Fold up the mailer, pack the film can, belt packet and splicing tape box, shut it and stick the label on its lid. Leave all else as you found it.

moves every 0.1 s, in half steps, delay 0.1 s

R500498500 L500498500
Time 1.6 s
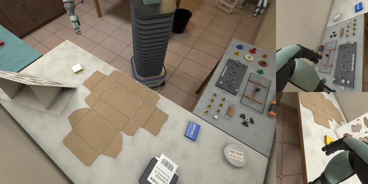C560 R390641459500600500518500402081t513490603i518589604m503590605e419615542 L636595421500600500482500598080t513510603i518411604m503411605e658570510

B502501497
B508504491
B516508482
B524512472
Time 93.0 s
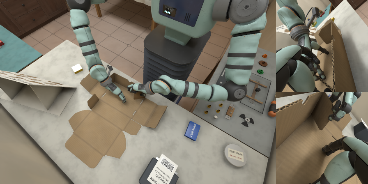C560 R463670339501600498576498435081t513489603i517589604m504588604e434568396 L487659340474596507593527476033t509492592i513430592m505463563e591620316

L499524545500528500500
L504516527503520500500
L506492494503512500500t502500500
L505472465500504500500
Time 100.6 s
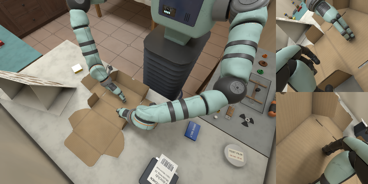C560 R463670339501600499576498435081t514489603i517589604m504588603e434568395 L478653300498600499588501452032t513491591i513430592m506463563e567593302

L501498501500500500500
hold
hold
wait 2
L500500497
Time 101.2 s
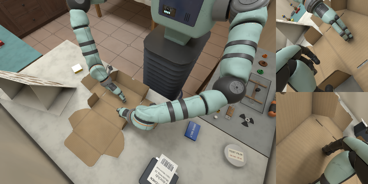C560 R463670339501600499576498435081t514489603i517589604m504588603e434568395 L478653300499600498586500449032t513491591i513430592m506463563e566593303

hold
L500498497
L501498499
hold
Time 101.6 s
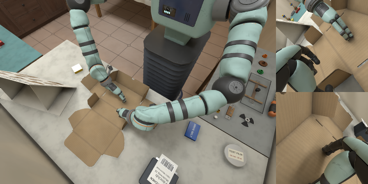C560 R463670339501600499576498435081t514489603i517589604m504588603e434568395 L478653299499600498586500449032t513491591i513430592m506463563e566593303

hold
Lt500501501i500498501
Lt501508506i500489503m499497509
Lt501519509i502474503m498478530
Lt501530504i504467499m498445533
Lt499533492i505471495m499432519
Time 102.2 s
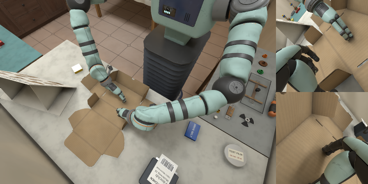C560 R463670339501600499576498435081t514489603i517589604m504588603e434568395 L478653299499600498586500449046t513498597i513420595m505460573e566593303

Li504483494m500447502
hold
Lm500489495
hold
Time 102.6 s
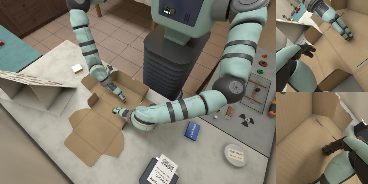C560 R463670339501600499576498435081t514489603i517589604m504588603e434568395 L478653299499600498586500449080t513530590i518391590m504394593e566593303

L500502500500502500500t500495504i500504504m500502503
L497510503500506500500t500496504m500504504
L497516503t500496504i500504504
L500520503500502500500t500497502i500506504m500505504
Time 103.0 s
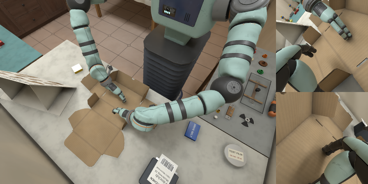C560 R463670339501600499576498435081t514489603i517589604m504588603e434568395 L478655300499600498585500447080t512528592i518393593m503394595e565594303

L501518501t500498502i500506505m500505504e491502505
Li500506504m500505503e491498503
L501500499t500498502i500505504m500505504
Lt500497502i500507504m500505503
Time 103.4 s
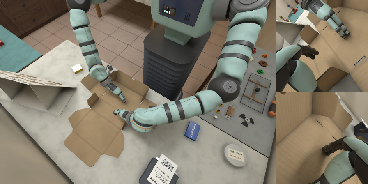C560 R463670339501600499576498435081t514489603i517589604m504588603e434568395 L478658300499600499585500447080t513525595i518400598m504399599e564595305

Lt500496502i500506503m500505503
Lt500496502i500507504m500506503
Lt500496503i500505503m500505503
Lt500496503i500505503m500505503
